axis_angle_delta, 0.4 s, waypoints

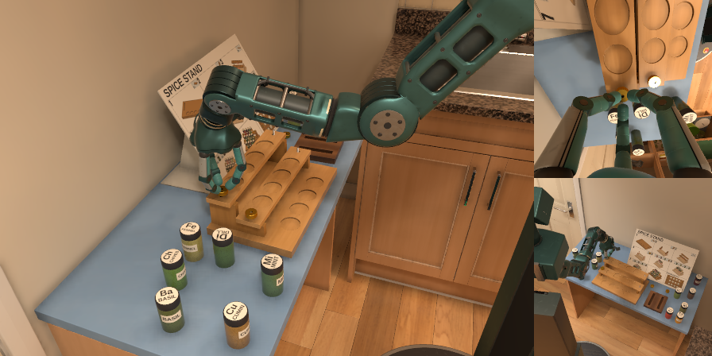R 569 -136 137, -1 0 -100, -52 86 1, 13, tips 0 -12 153, 14 8 154, -13 8 153. Base. Camera 446 626 680, 3 -82 -57, -100 -2 -3

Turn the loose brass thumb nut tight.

position: 0.1 -0.1 0.0; rotation: 0.00 -0.02 1.00 24.0; gripper: 1.2; thumb: 0.0 0.0 0.0; index: -0.1 0.0 0.0; middle: 0.0 0.0 0.0
base: 0.0 0.0 0.0
